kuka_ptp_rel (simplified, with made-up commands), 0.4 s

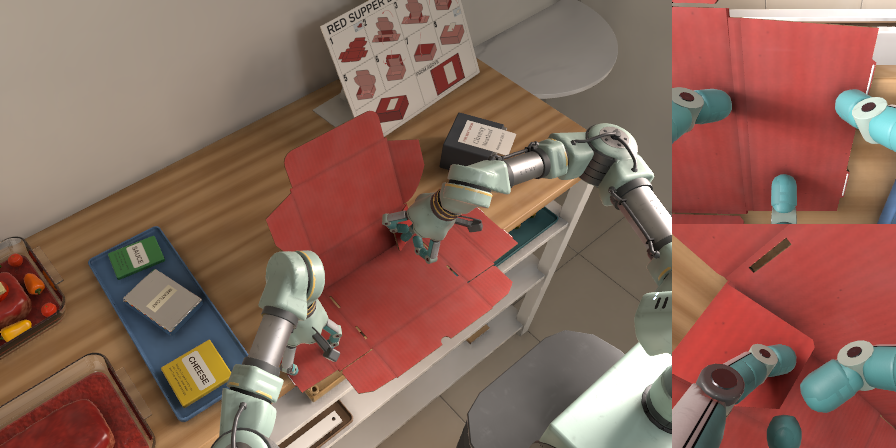R joints 93 29 -85 107 -139 98 121, 558 -67 49, 42 15 -90, -32 95 1, 10, tips 0 0 147, 17 10 109, -16 10 109. L joints 82 43 -72 101 -140 129 130, 501 234 17, 1 -1 -100, -50 87 -1, 71, tips 0 43 146, 38 -22 146, -37 -21 146. Torso joints 274. Base. Camera 29 513 1058, 50 -38 -78, -62 -79 -1

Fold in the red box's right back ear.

R: PTP_REL {A1 -13.04, A2 11.29, A3 15.62, A4 2.60, A5 13.16, A6 -13.57, A7 -0.03}
R: GRIP(10.1)
L: PTP_REL {A1 0.00, A2 0.01, A3 0.01, A4 0.05, A5 -0.01, A6 0.02, A7 0.03}
L: GRIP(73.7)
